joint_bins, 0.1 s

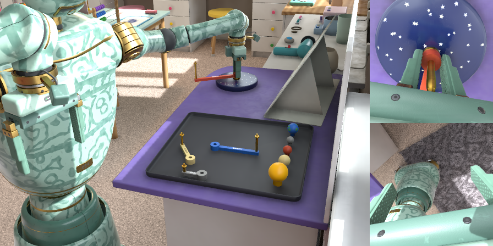R joints 141 59 -97 114 -108 129 -168, 450 -238 295, 0 0 -100, 0 -100 0, 110. L joints 143 117 -106 70 110 -123 41, 220 787 46, 1 1 -100, 70 -72 0, 27. Torso joints 207. Base. Camera 1030 -595 671, -55 69 -47, 80 60 -5

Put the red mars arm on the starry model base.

128 128 128 128 128 128 128 255 128 128 128 127 127 129 127 39 128 128 128 128
